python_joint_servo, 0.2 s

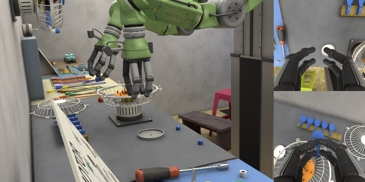R joints -18 -16 50 76 153 94 -121, 558 -36 174, 47 17 -86, 35 -94 1, 0, tips 18 -5 144, 18 4 143, -18 7 146, -18 -14 146. L joints 7 -13 62 57 130 135 -147, 495 249 159, 0 0 -100, 1 -100 0, 21, tips 19 19 146, 18 -19 146, -18 -18 147, -18 19 146. Torso joints 841. Base. Camera 753 1069 355, -29 -93 -22, -95 31 -7
right.servo_j([-0.318, -0.284, 0.866, 1.326, 2.662, 1.647, -2.107])
right.gripper.move(0.000)
right.move_thumb(0.018, -0.005, 0.144)
right.move_index(0.018, 0.004, 0.143)
right.move_middle(-0.018, 0.007, 0.146)
right.move_ring(-0.018, -0.014, 0.146)
left.servo_j([0.123, -0.226, 1.087, 0.994, 2.264, 2.357, -2.560])
left.gripper.move(0.021)
left.move_thumb(0.019, 0.019, 0.146)
left.move_index(0.018, -0.019, 0.146)
left.move_middle(-0.018, -0.018, 0.147)
left.move_ring(-0.018, 0.019, 0.146)
torso.move(0.841)
base.move(0.000, 0.000, 0.000)

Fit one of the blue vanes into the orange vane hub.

right.servo_j([-0.404, -0.372, 0.891, 1.399, 2.663, 1.673, -2.134])
right.move_thumb(0.018, 0.009, 0.136)
right.move_index(0.018, -0.017, 0.131)
right.move_middle(-0.018, -0.020, 0.130)
right.move_ring(-0.018, 0.014, 0.132)
left.servo_j([0.123, -0.225, 1.086, 0.994, 2.264, 2.356, -2.559])
left.gripper.move(0.022)
left.move_index(0.018, -0.019, 0.147)
left.move_middle(-0.018, -0.019, 0.147)
left.move_ring(-0.018, 0.019, 0.147)
